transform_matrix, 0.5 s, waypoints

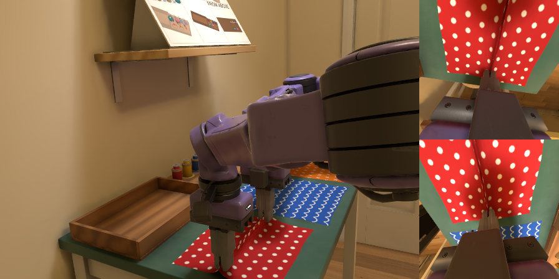R 396 65 24, 0 0 -100, 99 -16 0, 2. L 431 252 24, 0 0 -100, -99 16 0, 2. Base. Camera 252 758 373, 34 -91 -24, -94 -34 -5
right matrix: 0.160 0.987 0.005 0.396 0.987 -0.160 -0.001 0.065 0.000 0.005 -1.000 0.024; gripper: 0.002
left matrix: -0.164 -0.986 0.003 0.431 -0.986 0.164 -0.001 0.252 0.000 -0.003 -1.000 0.024; gripper: 0.002
base: 0.000 0.000 0.000

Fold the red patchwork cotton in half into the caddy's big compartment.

right matrix: 0.160 0.987 0.005 0.397 0.987 -0.160 -0.003 0.064 -0.002 0.006 -1.000 0.083; gripper: 0.000
left matrix: -0.164 -0.987 0.002 0.430 -0.987 0.164 -0.001 0.252 0.000 -0.002 -1.000 0.083; gripper: 0.000
